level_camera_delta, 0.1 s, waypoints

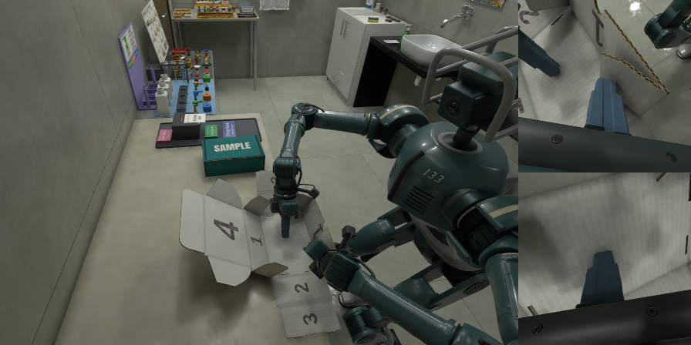R 96 709 554, 4 92 -39, 15 -39 -91, 0. L 176 680 468, -4 70 71, 72 51 -46, 0. Base. Camera 1525, 1 65 76, 100 -2 0

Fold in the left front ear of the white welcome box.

R500508501501501499500 L487489447499481499500 B500500500
